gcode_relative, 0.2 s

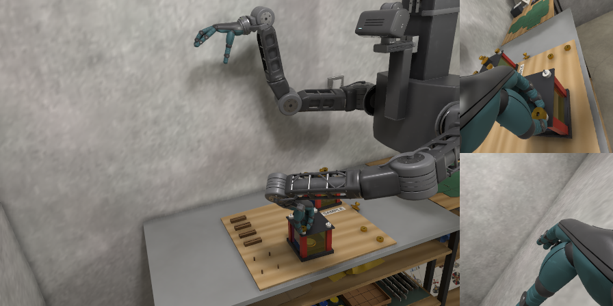R 666 -286 709, 59 -6 -80, 80 -7 59, 96, tips 15 -12 123, 21 106 124, 4 106 125, -13 107 122. L 518 76 145, 1 -1 -100, 91 42 1, 16, tips 16 -31 124, 24 -63 125, 5 -62 125, -10 -43 56. Base. Camera 971 881 830, -25 -88 -39, -94 31 -10

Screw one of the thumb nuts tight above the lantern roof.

T2 G91 G1 X0.0 Y0.0 Z0.0 A0.1 B0.1 C-22.4 S1.6
